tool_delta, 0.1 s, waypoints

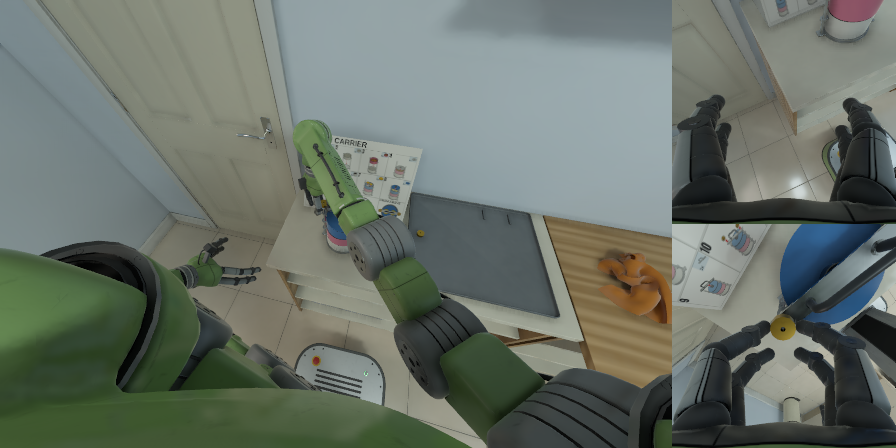R -56 577 468, -1 100 0, 47 0 -89, 27, tips 18 -22 147, 18 21 147, -18 20 147, -18 -20 146. L -301 632 298, 39 68 62, 77 12 -62, 126, tips 18 74 147, 18 -74 147, -18 -74 147, -18 74 147. Base. Camera 766, 0 83 56, 100 0 0

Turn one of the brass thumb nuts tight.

R500503500500500481496t500502500i500497499m500496499r500504499 L500500500500500500500 B500500500
